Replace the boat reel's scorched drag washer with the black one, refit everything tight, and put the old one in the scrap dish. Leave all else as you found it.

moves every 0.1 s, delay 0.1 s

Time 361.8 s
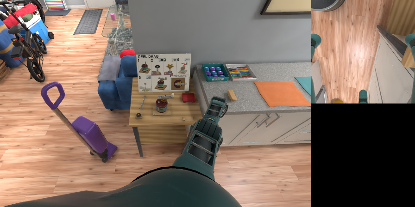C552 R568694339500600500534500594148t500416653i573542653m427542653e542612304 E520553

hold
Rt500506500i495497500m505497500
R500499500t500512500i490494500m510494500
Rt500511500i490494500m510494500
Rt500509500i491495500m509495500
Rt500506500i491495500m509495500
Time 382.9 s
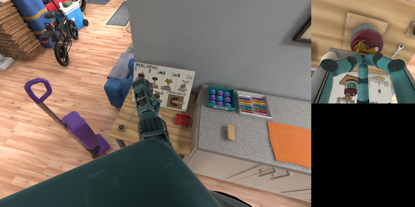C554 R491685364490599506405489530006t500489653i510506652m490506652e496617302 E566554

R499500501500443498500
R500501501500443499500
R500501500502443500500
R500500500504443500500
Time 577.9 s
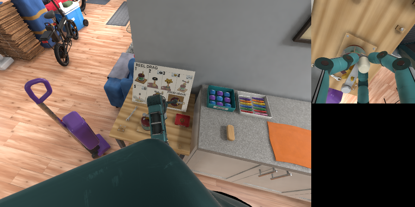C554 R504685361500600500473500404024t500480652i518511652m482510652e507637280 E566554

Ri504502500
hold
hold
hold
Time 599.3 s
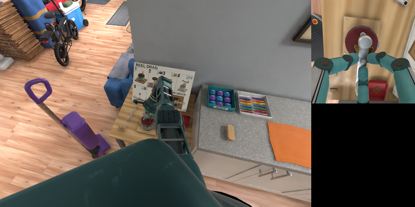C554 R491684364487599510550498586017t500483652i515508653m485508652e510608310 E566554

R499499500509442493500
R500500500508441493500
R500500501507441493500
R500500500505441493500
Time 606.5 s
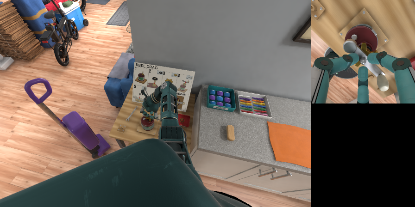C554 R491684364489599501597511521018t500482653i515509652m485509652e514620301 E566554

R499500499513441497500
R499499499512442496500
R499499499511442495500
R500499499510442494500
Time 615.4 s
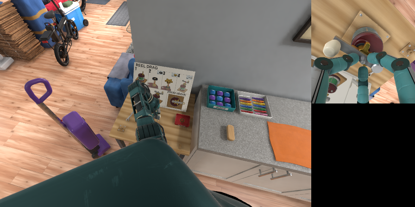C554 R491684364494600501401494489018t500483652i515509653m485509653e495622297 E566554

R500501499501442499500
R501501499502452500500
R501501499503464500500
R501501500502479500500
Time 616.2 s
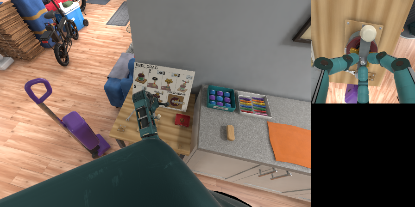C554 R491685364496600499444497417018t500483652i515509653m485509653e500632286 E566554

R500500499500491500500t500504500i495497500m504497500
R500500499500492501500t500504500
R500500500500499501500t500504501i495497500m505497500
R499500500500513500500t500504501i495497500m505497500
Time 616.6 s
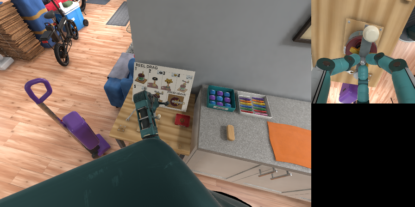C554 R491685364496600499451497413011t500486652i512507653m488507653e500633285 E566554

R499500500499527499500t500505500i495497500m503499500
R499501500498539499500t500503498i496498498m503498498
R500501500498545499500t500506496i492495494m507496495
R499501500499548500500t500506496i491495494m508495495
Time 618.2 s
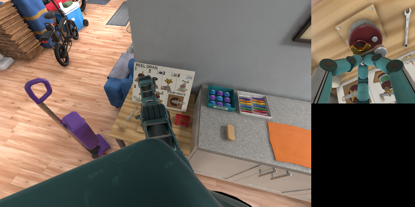C554 R491685364496599513483486598005t500488652i509505653m490506653e501604312 E566554

R500501500497548506500
R500500500497548505500
R500500500496548505500
R500500500495548505500
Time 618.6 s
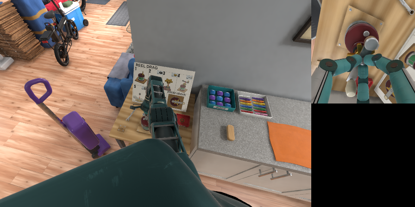C554 R491685364498599511550491586006t500488652i509505653m490506653e507611309 E566554

R500501500495547504500
R500501500496541502500
R500500500496533501500
R500501499498520501500
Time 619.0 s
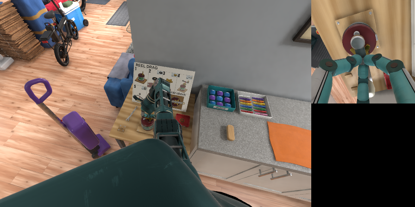C554 R491685364499600506588498547006t500488652i509505653m490506653e509617304 E566554

hold
R499501499500501500500t500505498i493496496m506496497
Ri492495495m507496496
hold
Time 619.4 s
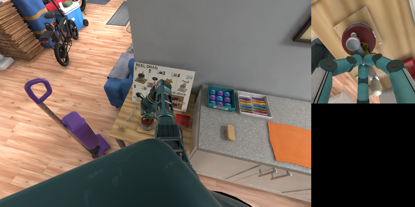C554 R491685364499600504595500530006t500489652i509505653m490506652e510620301 E566554

Rt500504498i494496496m505497497
Rt500501499i498499499m502499499
Rt500499500i501500500m499500500
R500500500i501501500m499501500
Rt500498500i501501500m498501500
R500500500t500497500i502501500m498501500
Rt500495500i505503500m495503500
Rt500497500
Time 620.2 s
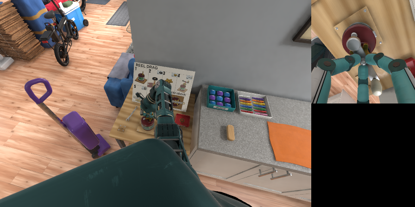C554 R491685364499600504595500531011t500485652i512507653m488507652e510620302 E566554

Rt500498500i503502499m495503500
Ri501500500m498501501
hold
hold
hold
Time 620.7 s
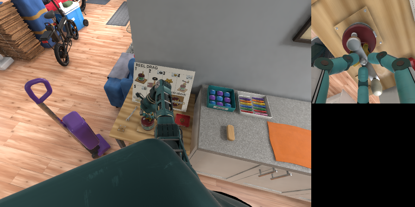C554 R491685364499600504595500531019t500483652i516509653m484509653e510620302 E566554

hold
R500501500501496500500t500505500i495497500m505497500
R500501500501492500500
R500501500501493500500t500505500i495497500
Rt500505500i494497499m505497500
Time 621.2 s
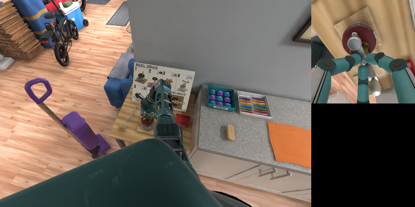C554 R491685364499600505593499537010t500487652i512507653m488507653e510619302 E566554

Rt500505500i494497499m505497500
Rt500502499i496498498m503498499
R500501500t500505496i493496495m506496495
Ri492495495m507496495
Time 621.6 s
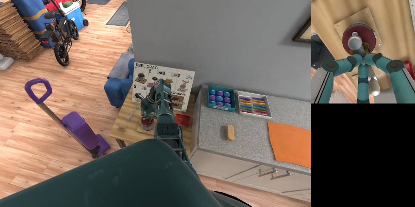C554 R491685364499600505593499538006t500489653i510506653m490506653e510619303 E566554

Rt500506496i491495494m508495494
R500502500t500510495i486492492m513492492
R500503500t500512494i484491490m515491490
hold
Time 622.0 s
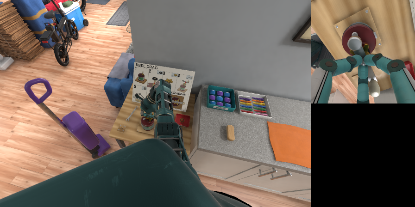C554 R491685364499600505593499538005t500489652i509505652m491505652e510619303 E566554

R500502500500502500500
R500502500498511500500i484491490
R500502500497520500500
R500502500496526500500
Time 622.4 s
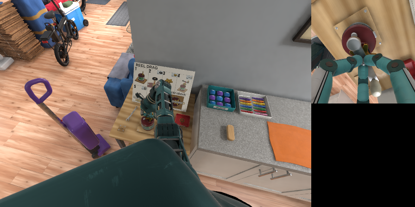C554 R491685364499600503597500525005t500490651i509505652m491505651e510620301 E566554

R500502500497528500500
R500502500498528500500
R500502499499528500500
R500502499499528500500
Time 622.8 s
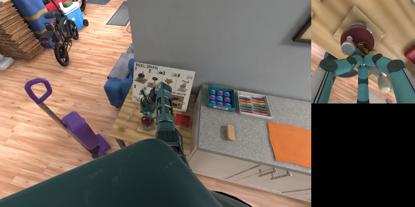C554 R491685364500600500599500487005t500490652i509505652m490506651e510626296 E566554

R500502499500528501500
R500502499500527500500
R500502499500527500500
R500502499500528500500
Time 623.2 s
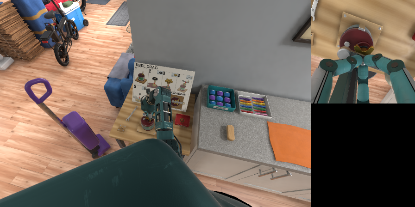C554 R491685364500600500589500455005t500489652i509505652m490506651e510630291 E566554

R500502499500526500500
R500500499500517500500
R500499499
R500499499500502500500
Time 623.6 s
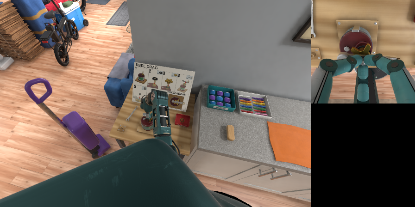C554 R491685364500600501573500431005t500489652i509505652m490506651e509633286 E566554

hold
hold
R499504499499500500500t500504498i494496497m508495496
Rt500499500i498499499m504497498
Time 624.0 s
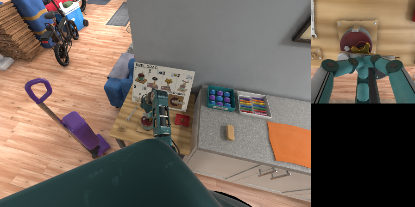C554 R491684365500600501572501431000t500493650i506503650m493504650e508633287 E566554

hold
R500501501500500500500
Rt500501500m504497498
Rm504497498
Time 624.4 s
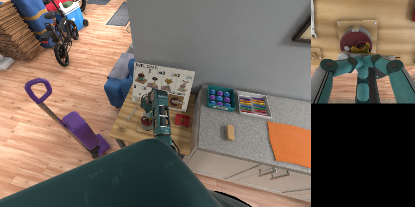C554 R491684365500600501572501431000t500492650i506504651m492504651e509633287 E566554

Rm504497498
R500500500m504497498
Rm504497498
R500501501i496497498m503497499
Rm504498498
hold
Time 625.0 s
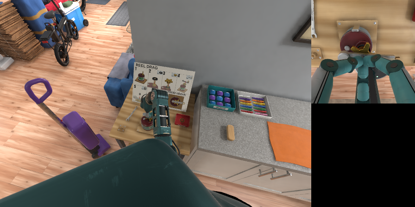C554 R491684364500600501572501431000t500492651i507504651m493504651e509633286 E566554

Rt500501500i498499499m502499499
Rt500499500i500500499m500500499
Ri501501500m499501500
Rt500498500i502501500m498501500
Rt500497500i502501500m498501500
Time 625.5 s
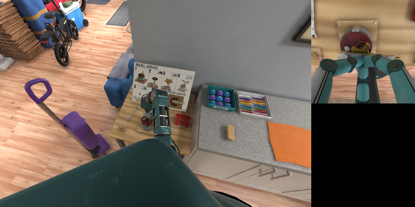C554 R491684364500600501572501431002t500490651i508505651m492505650e509633286 E566554

Rt500496500i503502500m496502500
Ri503502500m496503501
hold
Rt500498501i503502501m498501501
Rt500497501i503502501m498501501
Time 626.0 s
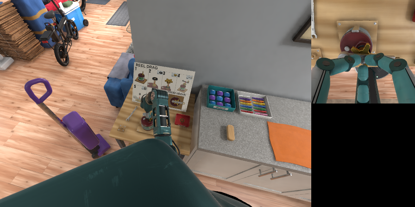C554 R491684364500600501572501431012t500486651i512507651m487507651e509633286 E566554

Ri503502501m498501501
Rt500498501m498501501
Rt500498501
hold
Ri501501500m499501500
R500495499t500494500i506503500m494503500
R499489499499500500500t500494500
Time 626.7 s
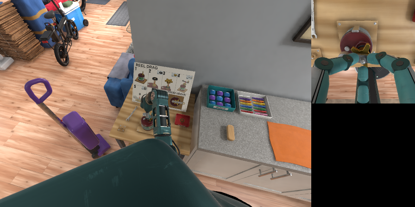C554 R491684364500600501572501431018t500482652i515509652m485509652e509633286 E566554

R499480499
R499473500
R500473500
R500478500
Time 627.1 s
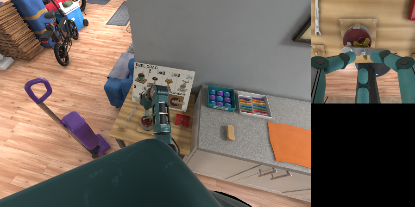C554 R491674364500600500572500431030t500477652i520512652m480512652e508632288 E566554

R500486500
R500493500
hold
hold
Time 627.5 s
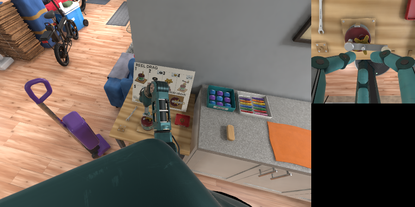C554 R491670364500600500572500431030t500477652i520512652m480512652e508631289 E566554

hold
hold
hold
hold
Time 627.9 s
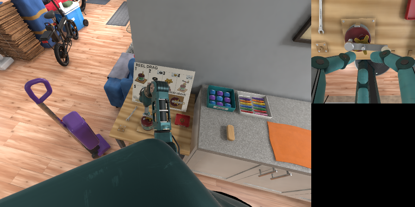C554 R491670364500600500572500431030t500477652i520512652m480512652e508631289 E566554

hold
hold
hold
